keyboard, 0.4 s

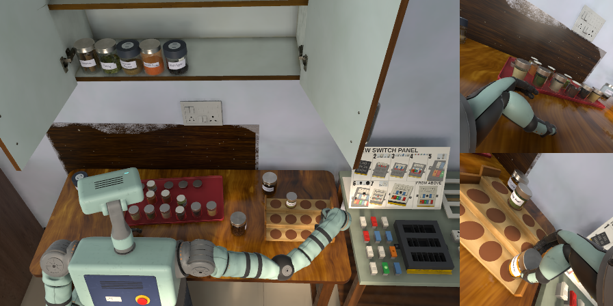R 350 1444 932, -1 100 0, 0 0 100, 41, tips 13 12 104, 18 66 105, 3 65 105. L -459 1519 924, 92 34 21, 22 0 -97, 66, tips 13 0 104, 18 -78 106, 3 -78 105. Base. Camera 2267, -3 73 69, 100 4 0

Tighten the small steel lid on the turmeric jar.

R> f28 q13 x14 thumb -1 -10 2 index 0 6 1 middle 0 3 1
